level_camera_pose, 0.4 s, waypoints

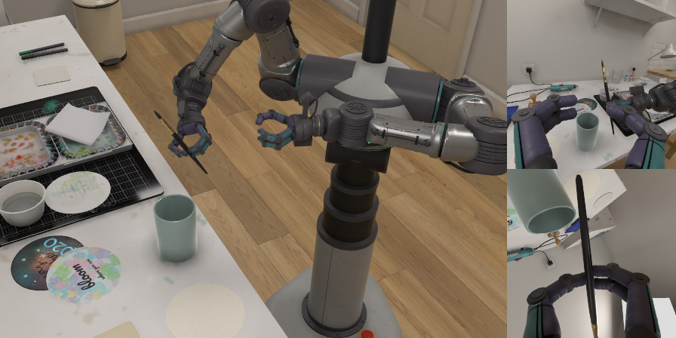R -105 685 893, 3 28 -96, 92 -38 -8, 3, tips 0 -9 83, 8 5 84, -8 5 84. L 14 600 859, -99 0 -11, -11 0 99, 27, tips 0 20 84, 8 -19 85, -8 -19 85. Camera 881, 1 62 78, 100 -2 0
R474671473503528404592462492003t500500500i500500500m500500500 L504650465401500489489500599027t500500500i500500500m500500500

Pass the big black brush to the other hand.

R478669469521513403596477517000t500507496i500494496m500494496 L501650465401500489489500599028
